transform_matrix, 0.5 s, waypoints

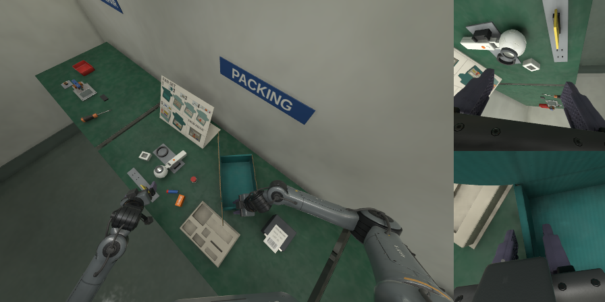R 295 -57 80, 0 43 -90, 100 0 0, 38. L 390 373 195, 63 23 -74, -34 94 0, 94. Base. Camera 222 -4 899, 44 -3 -90, -6 -100 0
right matrix: 0.003 1.000 -0.001 0.295 0.905 -0.002 0.426 -0.057 0.426 -0.002 -0.905 0.080; gripper: 0.038
left matrix: -0.696 -0.340 0.632 0.390 -0.252 0.940 0.228 0.373 -0.672 0.000 -0.741 0.195; gripper: 0.094
base: 0.000 0.000 0.000

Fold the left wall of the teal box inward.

right matrix: 0.003 1.000 0.000 0.294 0.905 -0.003 0.426 -0.052 0.426 -0.001 -0.905 0.059
left matrix: -0.697 -0.340 0.632 0.390 -0.252 0.940 0.228 0.373 -0.672 -0.001 -0.741 0.194
